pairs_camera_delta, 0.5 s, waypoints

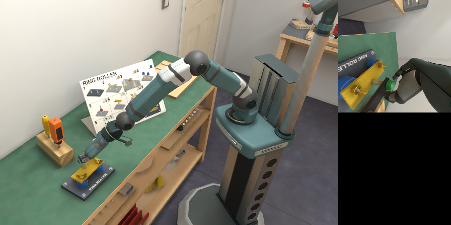R -348 180 1351, -64 37 67, -46 51 -72, 24, tips 15 19 124, 15 74 125, 6 43 73. Base. Camera 1133, 7 -78 -62

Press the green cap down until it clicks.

position x=+4 y=-18 z=-10 rotation rx=-3.7 ry=+6.8 rz=-1.6 grip=+1 thumb thumb_x=+1 thumb_y=+0 thumb_z=+0 index index_x=+0 index_y=+0 index_z=+0 middle middle_x=+0 middle_y=+0 middle_z=+0 | base forward=+0 left=+0 turn_left=+0.0
